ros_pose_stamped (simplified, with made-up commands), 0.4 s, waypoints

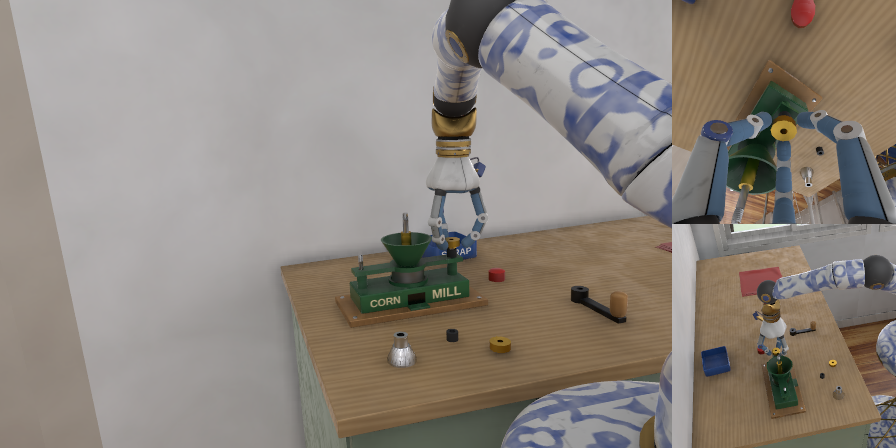R 623 6 112, -1 5 -100, -100 -8 0, 34, tips 0 -25 147, 22 13 147, -22 12 147. Base. Camera -213 364 369, 96 -17 -23, -19 -98 -8
pose: {position: {x: 0.6227, y: 0.0065, z: 0.1115}, orientation: {x: -0.735, y: 0.677, z: 0.019, w: 0.016}}
gripper: {position: 0.0345}
thumb: {thumb_x: 0.0000, thumb_y: -0.0249, thumb_z: 0.1466}
index: {index_x: 0.0219, index_y: 0.0131, index_z: 0.1466}
middle: {middle_x: -0.0221, middle_y: 0.0125, middle_z: 0.1468}
base: {forward: 0.0000, left: 0.0000, turn_left: 0.000}

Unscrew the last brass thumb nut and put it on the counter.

pose: {position: {x: 0.6230, y: 0.0065, z: 0.1113}, orientation: {x: -0.740, y: 0.673, z: 0.018, w: 0.016}}
gripper: {position: 0.0244}
thumb: {thumb_x: 0.0000, thumb_y: -0.0196, thumb_z: 0.1466}
index: {index_x: 0.0178, index_y: 0.0099, index_z: 0.1466}
middle: {middle_x: -0.0168, middle_y: 0.0099, middle_z: 0.1468}
base: {forward: 0.0000, left: 0.0001, turn_left: 0.000}
